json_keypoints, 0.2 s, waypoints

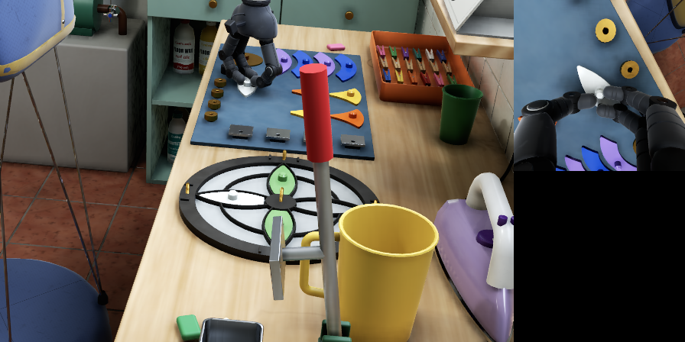R 583 87 857, 0 0 -100, -84 54 0, 4, tips 0 -16 159, 15 15 160, -15 6 158. Base. Camera 869 -1579 1522, -14 88 -46, 98 19 7
{"arm": {"points": [582.9, 86.0, 976.9, 592.7, 80.0, 856.9, 572.7, 93.0, 857.0], "thumb": [0.0, -15.7, 158.7], "index": [15.2, 14.9, 160.5], "middle": [-15.2, 6.3, 157.5]}, "base": [0.0, 0.0, 0.000]}

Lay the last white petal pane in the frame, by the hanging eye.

{"arm": {"points": [583.1, 86.3, 977.8, 591.3, 81.4, 857.8, 574.5, 92.2, 857.9], "thumb": [0.0, -10.0, 155.5], "index": [15.2, 8.3, 157.3], "middle": [-15.2, 6.5, 157.3]}}
